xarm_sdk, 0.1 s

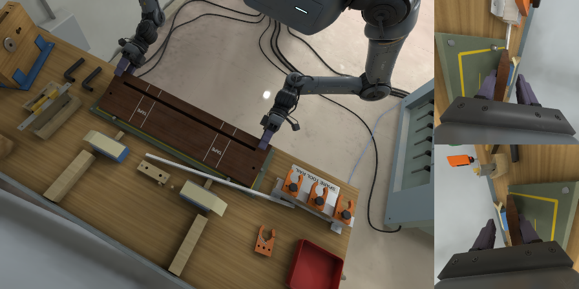R 388 -453 76, 94 7 -34, -34 -3 -94, 50. L 338 177 73, 93 7 -35, 35 3 94, 43. Base. Camera 760 137 812, -41 -13 -90, -52 85 11
right.set_servo_cartesian([388.4, -452.8, 75.8, -109.9, -0.2, -85.6])
right.set_gripper_position(452)
left.set_servo_cartesian([338.1, 177.5, 73.1, 110.5, 0.0, 94.4])
left.set_gripper_position(389)
base.move(0.0, 0.0, 0.0)

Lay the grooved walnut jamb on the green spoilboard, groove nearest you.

right.set_servo_cartesian([387.1, -452.4, 75.4, -110.0, -0.2, -85.6])
right.set_gripper_position(630)
left.set_servo_cartesian([338.7, 177.2, 74.2, 110.5, 0.0, 93.9])
left.set_gripper_position(637)
base.move(0.0, 0.2, 0.0)
